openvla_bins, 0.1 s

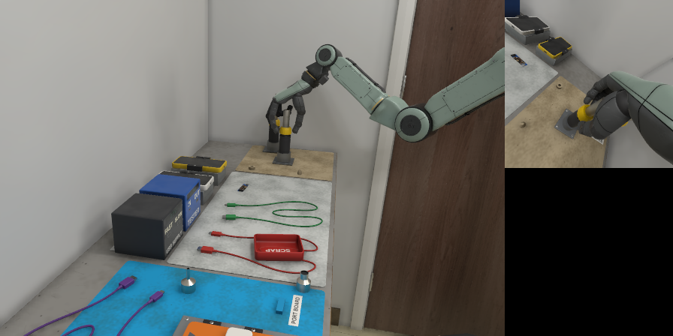R 111 -134 1353, -2 94 34, -99 -7 15, 42, tips 20 26 148, 30 87 150, 8 87 150, -13 48 79. Camera 461, 4 -94 -35

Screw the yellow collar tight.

128 128 128 128 100 118 93 128 128 128 128 128 128 128 128 128 128 128 128
